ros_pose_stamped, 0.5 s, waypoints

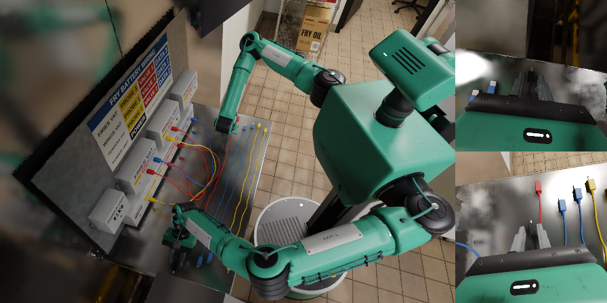R 359 -495 32, -27 -55 -79, -90 44 0, 25. L 706 100 33, 31 52 -80, 86 -51 0, 28. Base. Camera 637 381 1043, -19 -58 -79, -97 24 5
right_pose: {position: {x: 0.3586, y: -0.4952, z: 0.0324}, orientation: {x: 0.500, y: -0.803, z: 0.173, w: 0.275}}
right_gripper: {position: 0.0248}
left_pose: {position: {x: 0.7058, y: 0.0997, z: 0.0326}, orientation: {x: -0.824, y: -0.468, z: -0.276, w: 0.159}}
left_gripper: {position: 0.0278}
base: {forward: 0.0000, left: 0.0000, turn_left: 0.000}

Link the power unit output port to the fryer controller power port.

right_pose: {position: {x: 0.3575, y: -0.4959, z: 0.0127}, orientation: {x: 0.506, y: -0.799, z: 0.177, w: 0.273}}
left_pose: {position: {x: 0.7057, y: 0.1001, z: 0.0143}, orientation: {x: -0.824, y: -0.466, z: -0.278, w: 0.161}}
base: {forward: 0.0000, left: 0.0000, turn_left: 0.001}
